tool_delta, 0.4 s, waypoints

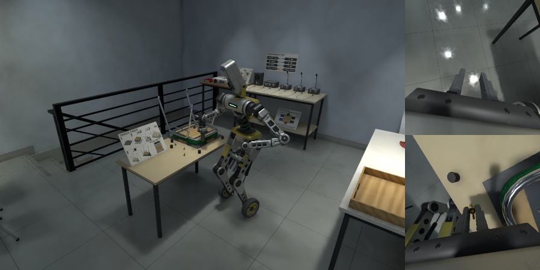R 9 1002 2184, 5 97 -22, -56 21 80, 14. L 234 999 1640, -47 85 -24, -45 0 89, 34. Base. Camera 1720, 0 40 92, 100 0 0

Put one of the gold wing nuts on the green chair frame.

R456559465495501561486 L500500500 B500500500
